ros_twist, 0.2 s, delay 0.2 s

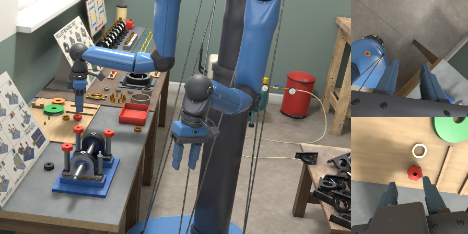R 305 -424 69, 1 1 -100, -49 -87 -1, 49. L 419 276 179, 13 2 -99, 94 -32 12, 40. Base. Camera 1267 1032 832, -66 -63 -41, -72 69 9

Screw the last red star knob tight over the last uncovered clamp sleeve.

right_twist: {linear: {x: 0.000, y: 0.000, z: 0.000}, angular: {x: 0.00, y: 0.00, z: 0.00}}
right_gripper: {position: 0.049}
left_twist: {linear: {x: 0.000, y: 0.000, z: 0.000}, angular: {x: 0.00, y: 0.00, z: 0.00}}
left_gripper: {position: 0.040}
cmd_vel: {linear: {x: 0.000, y: 0.000}, angular: {z: 0.00}}
